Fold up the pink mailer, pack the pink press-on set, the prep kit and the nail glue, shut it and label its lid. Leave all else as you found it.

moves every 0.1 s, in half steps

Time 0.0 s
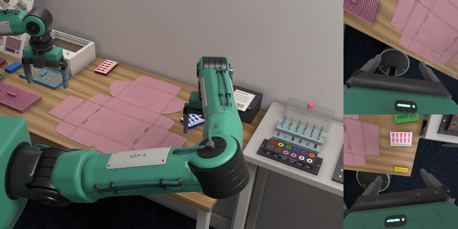C538 R534700495500600500598500482110e530641401 L409693542500600500598500482110e316650546

R497498497 L499498499
B502498495
B508493481
B515486464
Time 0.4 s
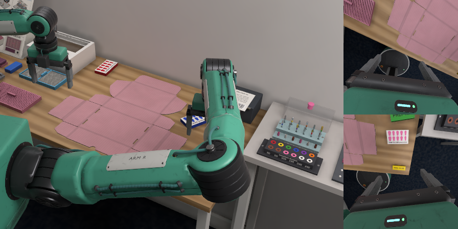C538 R538699490501600500598499478110e531641399 L415693542500600500598500478110e321650548

R504502501 B521480449
B525477441
L500498497 B526477438
B524478441
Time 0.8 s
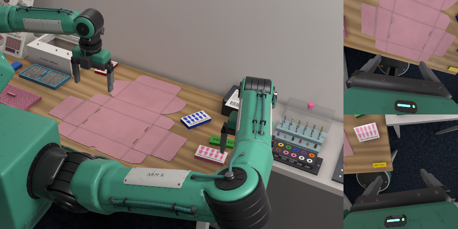C538 R562700469500600500592500461110e536641381 L449693542500600500592500461110e355650564

B519481452
B514487466
B506494483
hold
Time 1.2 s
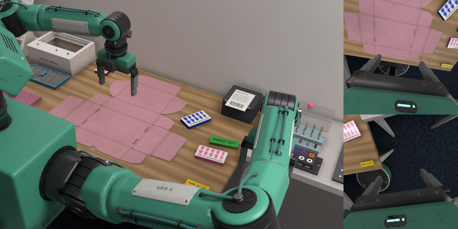C538 R570700457500600500589500454110e537641369 L465693539500600500588500453110e377650571

hold
hold
hold
E501500
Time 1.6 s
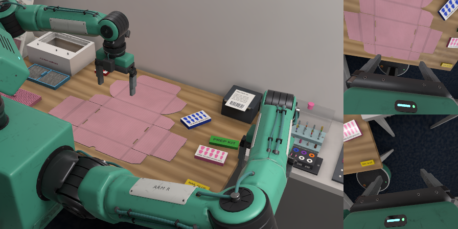C538 R570700457500600500589500454110e537641369 L464693539500600500588500453110e377650570

R496496498 E514500
L494496499 E541500
E574500
E598501
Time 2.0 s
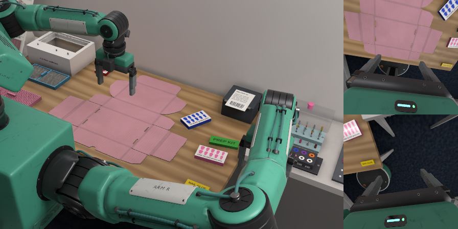C538 R569699457500600500589500454110e537641369 L464693539500600500588500453110e376650570

E605501
E592501
E562500
R497498499
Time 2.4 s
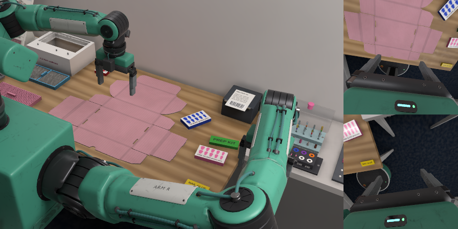C538 R569699457500600500589500454110e537641369 L464693539500600500588500453110e377650570

hold
hold
hold
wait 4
R497500499501502502500
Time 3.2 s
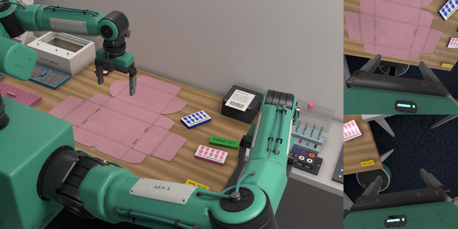C538 R570700457500600500589500454110e537641369 L464693539500600500588500453110e377650570

R496504500504506503500e506516499
R494506501505508504500e511530494
R494508501506510508500e512536494
R493512504507512510500e513538495
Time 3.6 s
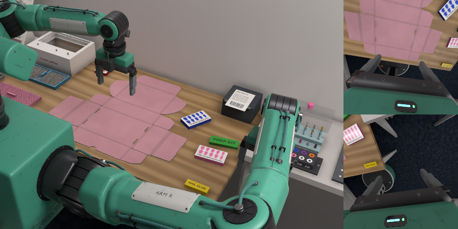C538 R569702458496600505585506448110e539646368 L464693539500600500588500453110e377650570

R488516508508514512500e516548496
R485518515509514513500e518552500
R484518522507514514500e522560504
R481518528508514516500e526568511
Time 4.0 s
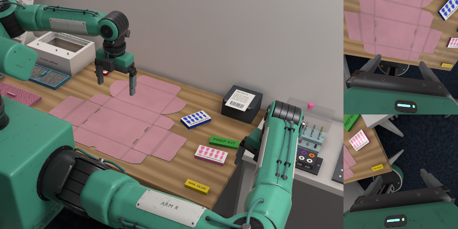C538 R566706462486598512578518440110e542657367 L464693539500600500588500453110e377650570

R477520534508514516500e527572517
R472520542507512517500e528572524
R466518552505508518500e532566540
R461518559504504516500e535564550
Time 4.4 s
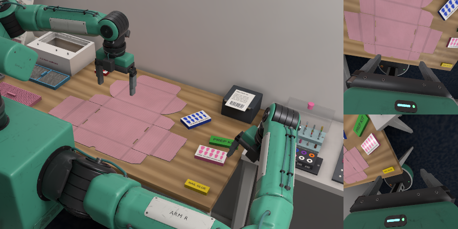C538 R560711472474595518569531435110e548671372 L464693539500600500588500453110e376650570

R456518563502500512500e533562559
R450514569499496507500e534556570
R446510573496492505500e533544582 Le502496499
R442504575496488502500e531534590
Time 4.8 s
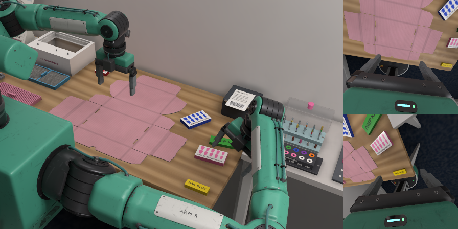C538 R552714484468593516569534436110e554683385 L464693539500600500588500453110e376650570

R434496582496486497500e530522602
R435490579494486492500e525510604
R440486567494486489500e518494596
R441482560495486487500e513486590
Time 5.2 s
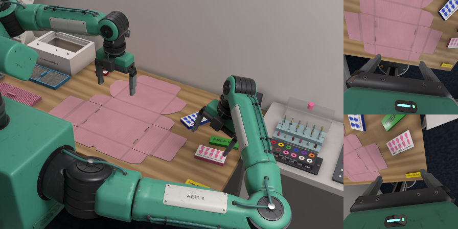C538 R537713503473596508578527444110e560685407 L464693539500600500588500453110e376650570

R445478555496488484500e508480586
R449476549496490484500e505470583
R454476542495490482500e500466574 Le502504499
R460474536495492482500e497464569 Le500502500
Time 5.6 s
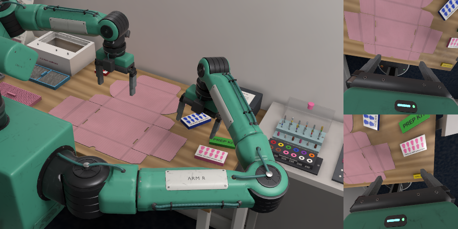C538 R526708514485599502585514449110e561679425 L464693539500600500588500453110e376650570

R464476530498492483500e495466559
R470478525499494485500e493466551 Le505510502
R476480519497496486500e493470542
R481484515498498488500e492474533
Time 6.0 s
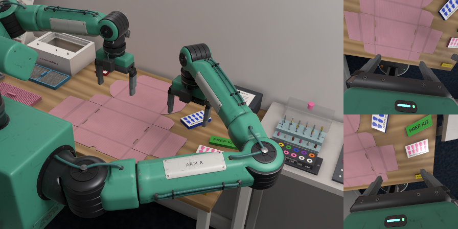C538 R521704519496600500588503453110e559671436 L464693539500600500588500453110e377651570

R485486510500498491500e494480523
R489490506502498495500e495488516
hold
hold
hold
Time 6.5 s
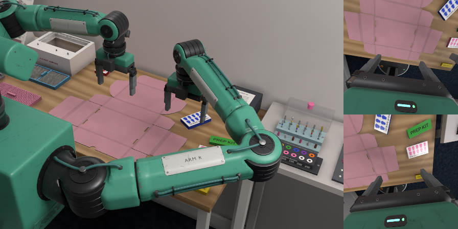C538 R519702521500600500589500454110e559668439 L464693539500600500588500453110e377651570

hold
R495498498499500498500
R494496497
R495496498500500500500
hold
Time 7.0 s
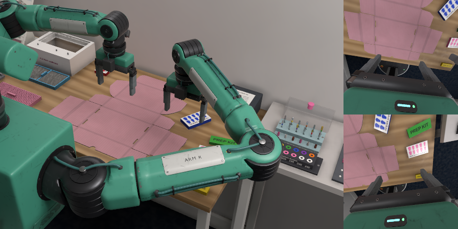C538 R519702520500600500589500453110e559668439 L464693539500600500588500453110e377651570

hold
R497504511500500500460 L484508522500500500460
R493510526500500500460 L468518546500500500460
R490514541500500500460 L454526567500500500460
